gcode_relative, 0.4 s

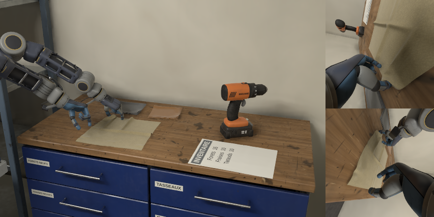R 555 394 1095, 49 -28 -83, 49 87 0, 21, tips 12 16 104, 13 63 105, 6 36 62, -8 33 56. L 586 621 1042, -1 38 -93, -100 -4 -1, 28, tips 11 -12 104, 13 -70 105, 5 -36 62, -8 -34 56. Camera 1283 -813 1726, -29 88 -38, 95 31 0

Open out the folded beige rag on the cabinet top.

T1 G91 G1 X20.1 Y-2.3 Z-2.2 A4.8 B8.2 C-11.0 S21.4
T2 G91 G1 X-4.4 Y0.7 Z0.6 A0.0 B0.0 C0.0 S46.1
T2 M100 (thumb) 2.2 9.5 -1.4
T2 M100 (index) 0.1 -3.4 -0.2
